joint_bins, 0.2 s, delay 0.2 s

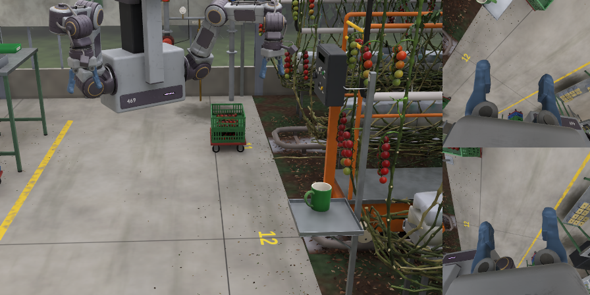R joints 166 0 -45 84 -70 -79 26, 333 -350 603, 0 0 -100, 0 -100 0, 72. L joints 154 0 -36 74 -69 -74 35, 402 313 563, 0 0 -100, 0 -100 0, 72. Torso joints 701. Base. Camera 1855 -892 1048, -77 52 -38, 56 83 0

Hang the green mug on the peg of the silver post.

128 128 128 128 128 128 128 255 128 128 128 128 128 128 128 255 114 128 128 128
